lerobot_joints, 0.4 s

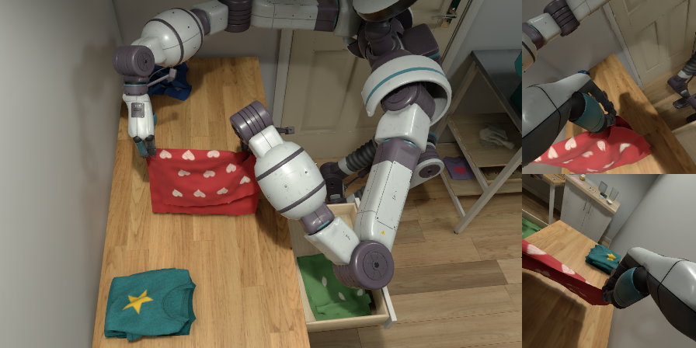R joints 122 4 -83 60 110 -67 -36, 809 253 1091, 1 -1 -100, 1 100 -1, 0, tips 23 46 154, 30 62 155, 11 61 155. L joints 73 62 -24 126 106 -88 -29, 518 237 1075, 0 1 -100, -8 100 1, 0, tips 25 -53 152, 33 -68 155, 5 -60 152. Torso joints 424. Base. Camera 595 1064 2019, -9 -61 -79, -100 7 5
{"right_j1.pos": 121.5, "right_j2.pos": 3.6, "right_j3.pos": -83.3, "right_j4.pos": 59.6, "right_j5.pos": 109.7, "right_j6.pos": -67.0, "right_j7.pos": -36.2, "right_grip.pos": 0, "right_thumb_x.pos": 22.9, "right_thumb_y.pos": 45.9, "right_thumb_z.pos": 153.9, "right_index_x.pos": 30.1, "right_index_y.pos": 62.5, "right_index_z.pos": 154.9, "right_middle_x.pos": 10.5, "right_middle_y.pos": 61.5, "right_middle_z.pos": 154.6, "left_j1.pos": 72.6, "left_j2.pos": 62.4, "left_j3.pos": -24.3, "left_j4.pos": 126.4, "left_j5.pos": 106.1, "left_j6.pos": -88.4, "left_j7.pos": -29.1, "left_grip.pos": 0, "left_thumb_x.pos": 24.7, "left_thumb_y.pos": -53.2, "left_thumb_z.pos": 151.7, "left_index_x.pos": 32.7, "left_index_y.pos": -67.8, "left_index_z.pos": 154.9, "left_middle_x.pos": 5.0, "left_middle_y.pos": -60.2, "left_middle_z.pos": 152.1, "t1.pos": 424.4, "forward.pos": 0.0, "left.pos": 0.0, "turn_left.pos": 0.0}

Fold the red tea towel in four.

{"right_j1.pos": 120.4, "right_j2.pos": 16.4, "right_j3.pos": -82.1, "right_j4.pos": 69.0, "right_j5.pos": 111.3, "right_j6.pos": -69.3, "right_j7.pos": -39.3, "right_grip.pos": 0, "right_thumb_x.pos": 25.4, "right_thumb_y.pos": 83.2, "right_thumb_z.pos": 137.2, "right_index_x.pos": 28.2, "right_index_y.pos": 37.6, "right_index_z.pos": 143.2, "right_middle_x.pos": 7.4, "right_middle_y.pos": 50.0, "right_middle_z.pos": 148.2, "left_j1.pos": 82.1, "left_j2.pos": 47.4, "left_j3.pos": -35.0, "left_j4.pos": 128.1, "left_j5.pos": 95.9, "left_j6.pos": -89.6, "left_j7.pos": -14.6, "left_grip.pos": 0, "left_thumb_x.pos": 26.0, "left_thumb_y.pos": -82.1, "left_thumb_z.pos": 137.6, "left_index_x.pos": 28.5, "left_index_y.pos": -44.1, "left_index_z.pos": 143.8, "left_middle_x.pos": 6.8, "left_middle_y.pos": -54.3, "left_middle_z.pos": 148.5, "t1.pos": 424.9, "forward.pos": 0.2, "left.pos": -0.4, "turn_left.pos": 0.0}
